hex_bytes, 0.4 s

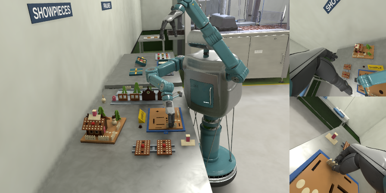R 117 675 1159, 1 100 -6, -4 -6 -100, 1, tips 15 39 125, 21 55 125, 4 55 125. L 123 187 1287, -4 100 -4, 75 6 66, 96, tips 15 12 123, 21 -106 124, 4 -106 125. Base. Camera 711, -2 39 92, 100 6 0

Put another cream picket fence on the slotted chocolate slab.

8098118158927E37FFFE07F675883C8078718267FD840817800800800800800800000800800800800800800800800800800800800
